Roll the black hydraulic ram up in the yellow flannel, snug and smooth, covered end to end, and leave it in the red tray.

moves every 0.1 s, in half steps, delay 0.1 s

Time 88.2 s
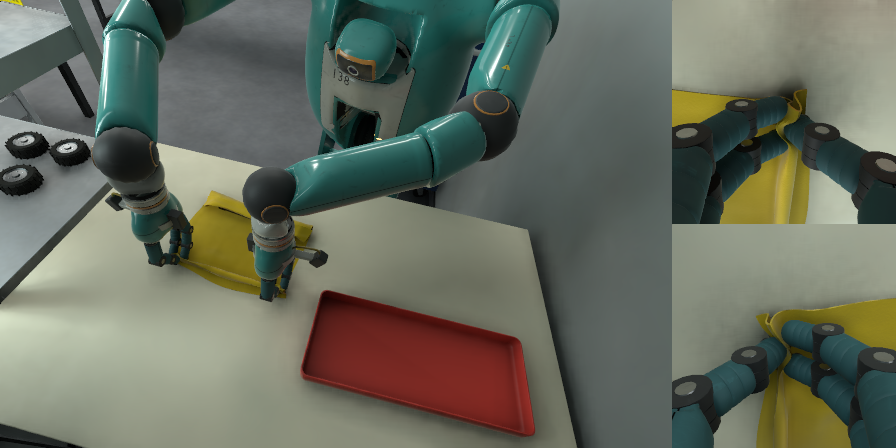C551 R441634335500600499524500597000t500493646i512507647m488507647e430556407 L489635321500600500476500403000t500508646i512494647m488496647e557559346

hold
R500498503 L502498501
R500488506 L502486504
R501472508 L503472508
R503458515e480468512 L504460514
R504468517 L507468514
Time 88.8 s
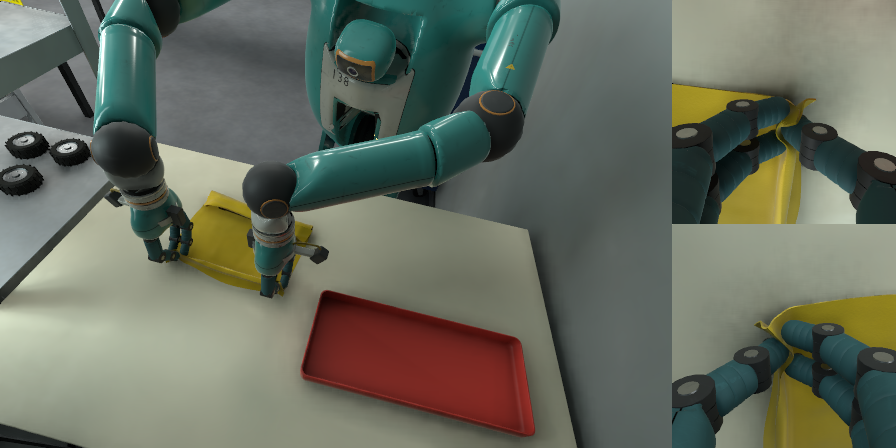C551 R441631336500600499524501597000t500494646i512507647m488507647e428555408 L490632322500600499476499403000t500507646i512495646m488495647e559558345

R501486508 L503486508
hold
hold
hold
hold
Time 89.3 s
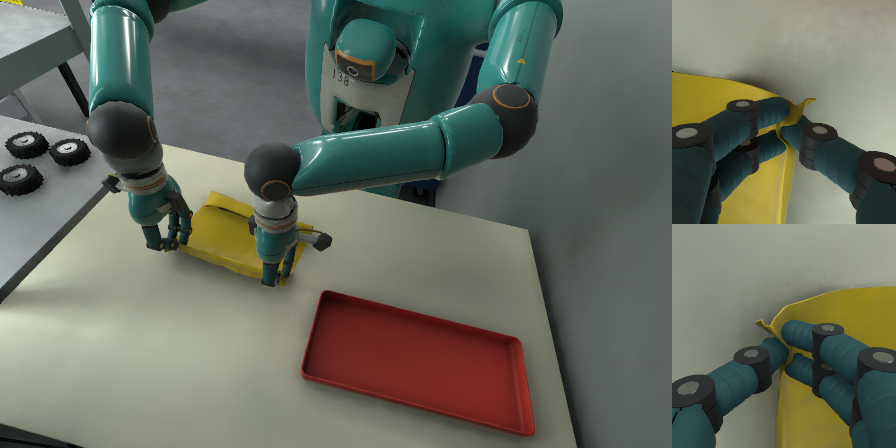C551 R441627338500600499524500597000t500494646i512507647m488507647e426551410 L490627324500600500476500403000t500507646i512495646m488495647e561555344

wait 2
R503498505 L502498504
R510482532 L508482531
R516462561 L516466558
R519458577503500500500 L521462573503500500500
R521464581 L522468576
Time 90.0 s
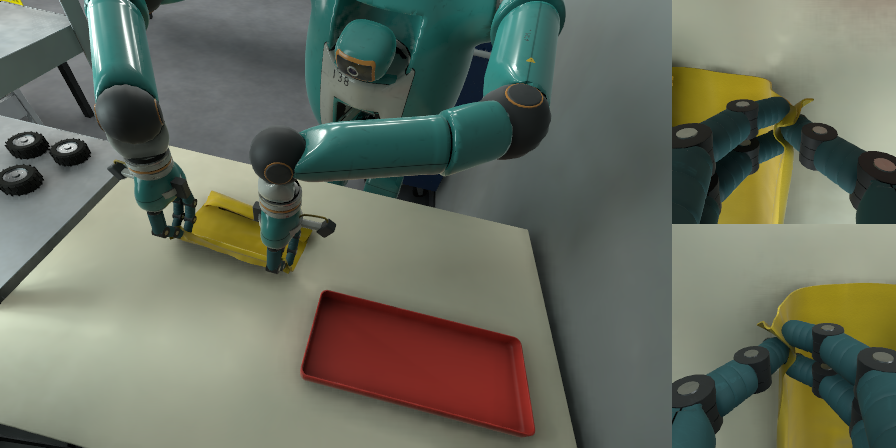C551 R443622344500600499524501597000t500494646i512507647m488507647e420548415 L492623331500600499476499403000t500507646i512495646m488495647e564553342

R522472582506500500500 L522476576507500498500
R521480583507500498500 L522484576508500497500
R521492583508500497500e475484542 L520496578508500497500
R521506581511500496500e480490536 L520508578510500498500
R520526578513500498500 L522522576510500498500
